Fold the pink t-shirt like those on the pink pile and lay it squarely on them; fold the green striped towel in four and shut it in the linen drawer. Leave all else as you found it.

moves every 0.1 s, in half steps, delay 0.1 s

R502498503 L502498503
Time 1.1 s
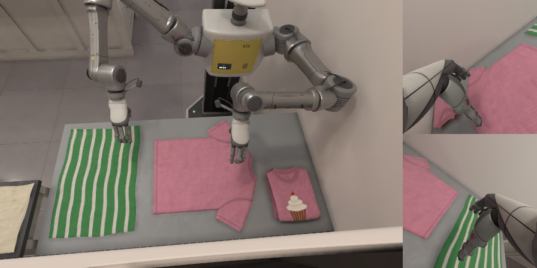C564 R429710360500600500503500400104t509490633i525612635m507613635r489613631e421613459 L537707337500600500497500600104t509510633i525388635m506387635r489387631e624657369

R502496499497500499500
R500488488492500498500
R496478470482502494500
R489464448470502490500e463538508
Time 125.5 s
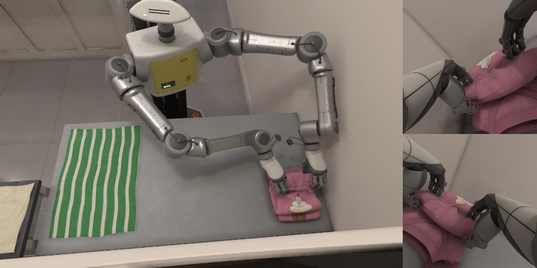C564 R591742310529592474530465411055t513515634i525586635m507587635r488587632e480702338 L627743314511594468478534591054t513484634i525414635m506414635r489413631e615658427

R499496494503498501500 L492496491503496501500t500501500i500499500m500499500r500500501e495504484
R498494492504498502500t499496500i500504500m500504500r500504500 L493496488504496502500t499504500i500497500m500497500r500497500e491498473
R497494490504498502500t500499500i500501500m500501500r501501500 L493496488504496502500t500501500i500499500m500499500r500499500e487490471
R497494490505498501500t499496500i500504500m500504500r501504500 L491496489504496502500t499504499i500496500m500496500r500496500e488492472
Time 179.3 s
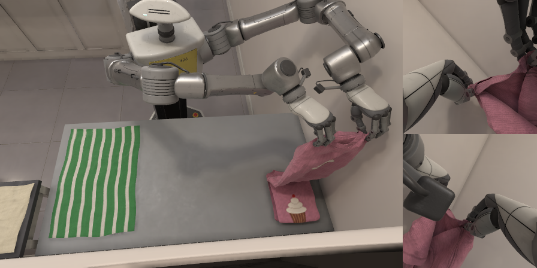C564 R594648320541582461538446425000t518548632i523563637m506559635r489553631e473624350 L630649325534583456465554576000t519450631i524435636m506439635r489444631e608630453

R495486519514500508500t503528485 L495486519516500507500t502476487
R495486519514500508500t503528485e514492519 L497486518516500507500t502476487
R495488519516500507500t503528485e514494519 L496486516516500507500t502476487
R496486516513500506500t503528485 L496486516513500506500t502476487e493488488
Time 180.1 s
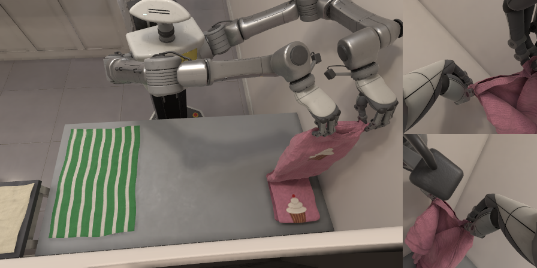C564 R594644327532592478542465416000t518548632i523563637m506559635r489553631e476620356 L629645331525593474460535585000t519451631i524435636m506439635r489444631e606626451

R496496505t503528485 Lt502476487
Rt503528485 L497498502500500500500t502476487
Rt503528485 Lt502476487
Rt503528485 Lt502476487
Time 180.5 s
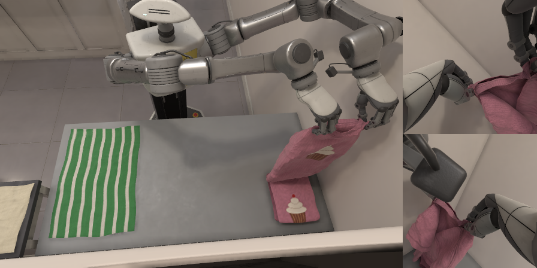C564 R594644328531593480543468415000t518548633i523563637m506559635r489553631e477620357 L629644332524594476460533586000t519451631i524435636m506439635r489444631e606626451

Rt503528485 Lt502476487
Rt503528485 Lt502476487
R496496500t503528485 Lt502476487
Rt503528485 Lt502476487
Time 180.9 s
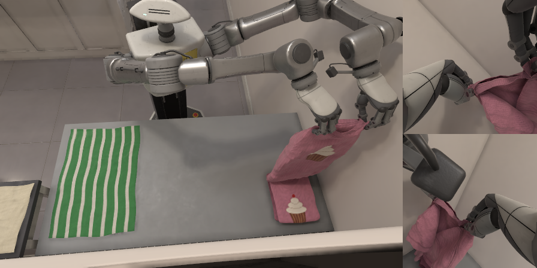C564 R594644328531593480543468415000t518548633i523563637m506559635r489553631e477620357 L629645332524594476460533586000t519451631i524435636m506439635r489444631e606626451

R496498500t503528485 Lt502476487
Rt503528485 Lt502476487
Rt503528485 Lt502476487
Rt503528485 Lt502476487
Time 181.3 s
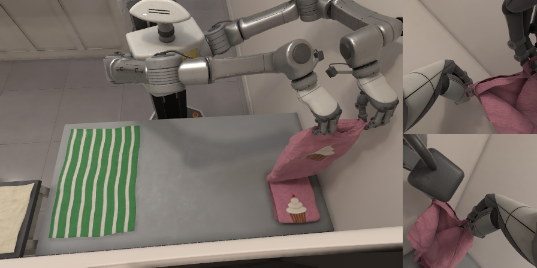C564 R594644328531593480543468415000t518548633i523563637m506559635r489553631e477620356 L629645332524594476460533586000t519451631i524435636m506439635r489444631e606626451

Rt503528485 Lt502476487
Rt503528485 Lt502476487
Rt503528485 Lt502476487
Rt503528485 Lt502476487
Rt503528485 Lt502476487
R496500500t503528485 L496498500t502476487
R496506493t503528485 L497504495t502476487
R496512486t503528485 L497512488t502476487
R496518482t503528485 L497518480t502476487
R496522479t503528485 L498522478t502476487
